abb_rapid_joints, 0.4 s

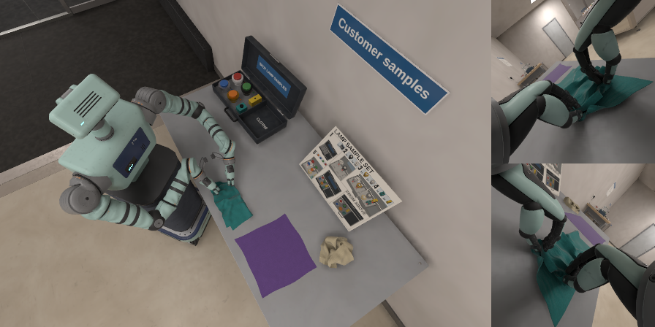R joints 41 0 -71 93 36 -134 153, 378 78 21, 21 7 -98, 89 -42 16, 4, tips 13 33 103, 18 49 104, 3 50 104. L joints 16 39 -27 105 80 -58 -6, 425 139 15, 2 -26 -96, -62 75 -22, 0, tips 14 -35 102, 18 -47 104, 3 -48 104. Torso joints 296. Base. Camera 696 -250 1207, -18 40 -90, 93 37 -2
T_ROB_R: MoveAbsJ [40.5,0.1,-70.9,92.5,35.8,-134.0,152.8], vmax, fine, tool0;
T_ROB_R: g_MoveTo 4.3;
T_ROB_R: Set_thumb [13.4,32.6,103.0];
T_ROB_R: Set_index [17.7,48.8,104.2];
T_ROB_R: Set_middle [3.3,50.3,104.5];
T_ROB_L: MoveAbsJ [15.8,38.7,-27.0,104.7,79.8,-58.3,-6.2], vmax, fine, tool0;
T_ROB_L: g_MoveTo 0.0;
T_ROB_L: Set_thumb [14.0,-35.3,102.3];
T_ROB_L: Set_index [18.0,-46.5,104.2];
T_ROB_L: Set_middle [3.2,-48.2,104.2];
Set_torso [295.6];
Set_base [0.0,0.0,0.0];

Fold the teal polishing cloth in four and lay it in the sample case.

T_ROB_R: MoveAbsJ [39.3,-0.3,-68.5,94.0,38.3,-134.3,151.4], vmax, fine, tool0;
T_ROB_R: g_MoveTo 25.1;
T_ROB_R: Set_thumb [12.6,18.7,104.3];
T_ROB_R: Set_index [17.7,60.6,105.1];
T_ROB_R: Set_middle [3.3,60.0,105.1];
T_ROB_L: Set_thumb [14.7,-45.0,98.4];
T_ROB_L: Set_index [16.8,-39.7,101.9];
T_ROB_L: Set_middle [3.4,-46.1,103.2];
Set_base [0.0,0.1,0.0];
